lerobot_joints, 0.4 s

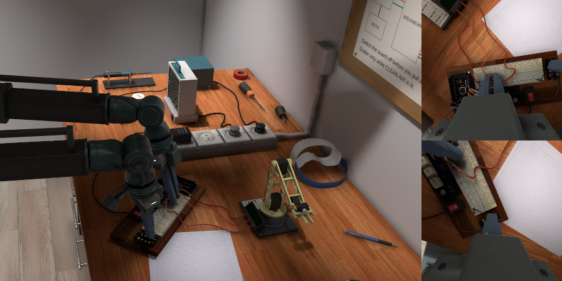R joints 6 156 160 3 -82 -23, 798 -231 795, 14 4 -99, 30 -95 1, 0. L joints -17 209 209 8 -74 -30, 887 -124 805, 23 -22 -95, -72 -69 -1, 7. Torso joints 542. Camera 584 -1073 1619, 32 78 -54, 94 -32 9
{"right_j1.pos": 5.5, "right_j2.pos": 155.6, "right_j3.pos": 160.2, "right_j4.pos": 2.9, "right_j5.pos": -81.9, "right_j6.pos": -23.4, "right_grip.pos": 0, "left_j1.pos": -17.2, "left_j2.pos": 209.2, "left_j3.pos": 209.2, "left_j4.pos": 8.5, "left_j5.pos": -73.6, "left_j6.pos": -30.3, "left_grip.pos": 8, "t1.pos": 541.9}

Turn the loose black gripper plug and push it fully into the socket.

{"right_j1.pos": 5.5, "right_j2.pos": 155.7, "right_j3.pos": 160.4, "right_j4.pos": 2.9, "right_j5.pos": -82.0, "right_j6.pos": -23.4, "right_grip.pos": 3, "left_j1.pos": -17.4, "left_j2.pos": 211.6, "left_j3.pos": 211.6, "left_j4.pos": 7.4, "left_j5.pos": -74.7, "left_j6.pos": -30.3, "left_grip.pos": 0, "t1.pos": 541.3}
